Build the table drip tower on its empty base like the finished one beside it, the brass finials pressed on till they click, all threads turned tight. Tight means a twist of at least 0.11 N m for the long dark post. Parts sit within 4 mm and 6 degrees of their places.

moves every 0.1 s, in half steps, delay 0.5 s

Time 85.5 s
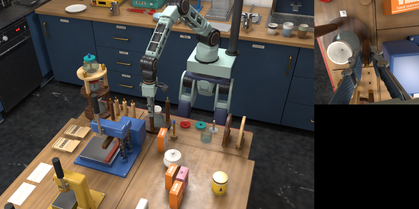C537 R486761575500600500470500405020e523650644

R500500500500620500500
R500500500500618500500
R500500500500620500500
R500500500500620498500
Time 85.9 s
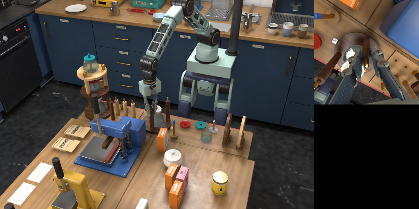C537 R486761575500600499407499463020e529649640

R500500500500618498500
R502500500500620498500
R502500500500620500500
R502500500500620500500
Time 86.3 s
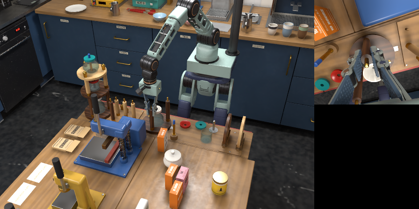C537 R486761575499600500414499551020e534649635

R500500500500618500500
R500500500500620500500
R500502500500620500500
R502502500500618500500
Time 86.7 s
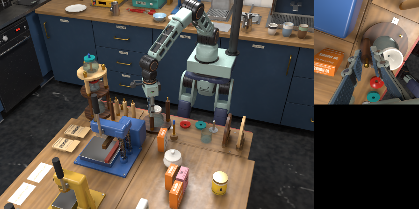C537 R486761575499600500486500599020e540650631

R502502500500620500500
R502502500502618500500
R500502500502618498500
R500502500500620498500
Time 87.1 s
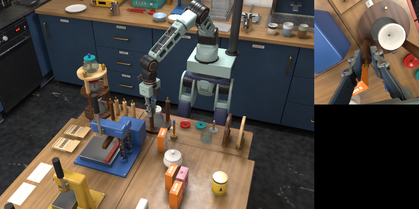C537 R486761575500600499568501573020e545652627

R502502500500612500500
R502500500500570500500
R500500500500526500500
hold
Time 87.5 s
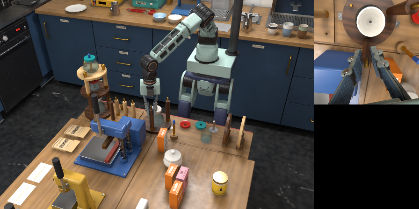C537 R486761575499600499600500493020e551655622

hold
R500500500500502498512
hold
hold
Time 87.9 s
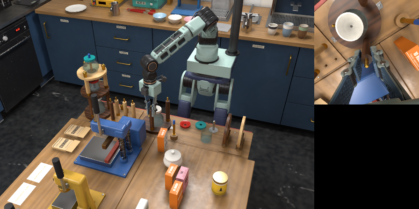C537 R486761575499600499576500435021e555658618

hold
hold
hold
R500472500
